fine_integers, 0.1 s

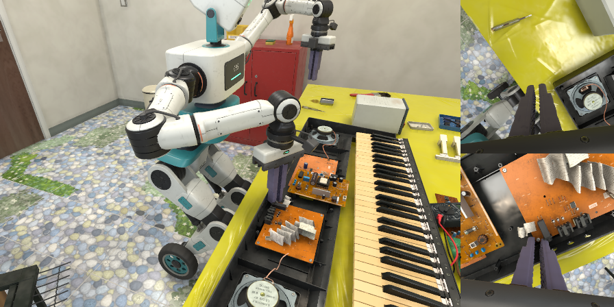R 403 -376 38, 1 0 -100, -60 -80 -1, 10. L 400 270 207, 0 0 -100, 91 -42 0, 8. Base. Camera 506 -974 516, -32 81 -50, 93 36 0
40254,-37644,3806,-29772,9838,-65,1000,39969,26958,20701,-26479,-16822,3,750,0,0,0

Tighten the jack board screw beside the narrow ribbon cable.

40254,-37644,3806,-29778,9814,-52,608,39970,26957,20701,-26479,-16821,1,875,2,-1,-2
